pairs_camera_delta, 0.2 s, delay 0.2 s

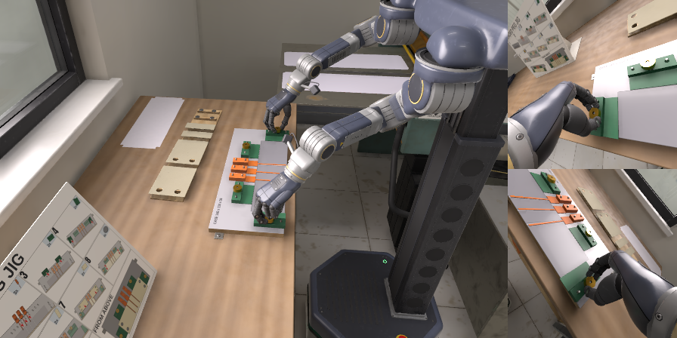R 87 -148 1391, 0 81 59, -93 21 -29, 16, tips 15 32 124, 24 63 125, 5 63 125, -10 43 56, -22 42 51. L 43 124 1027, 0 80 60, 92 -24 32, 16, tips 16 -32 124, 25 -61 125, 7 -64 125, -10 -43 56, -22 -42 51. Base. Camera 1578, 1 -80 -60

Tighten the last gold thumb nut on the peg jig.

R: position x=-1 y=+0 z=+0 rotation rx=+0.3 ry=+30.1 rz=+22.5 grip=-15 thumb thumb_x=+3 thumb_y=+24 thumb_z=-9 index index_x=-2 index_y=-12 index_z=-4 middle middle_x=+0 middle_y=-12 middle_z=-5 ring ring_x=+0 ring_y=+0 ring_z=+0 little little_x=+0 little_y=+0 little_z=+0 | L: position x=+1 y=+1 z=-2 rotation rx=+0.1 ry=+31.4 rz=+23.5 grip=-15 thumb thumb_x=+0 thumb_y=-24 thumb_z=-10 index index_x=-3 index_y=+13 index_z=-6 middle middle_x=-1 middle_y=+14 middle_z=-6 ring ring_x=+0 ring_y=+0 ring_z=+0 little little_x=+0 little_y=+0 little_z=+0 | base forward=+0 left=+0 turn_left=+0.0
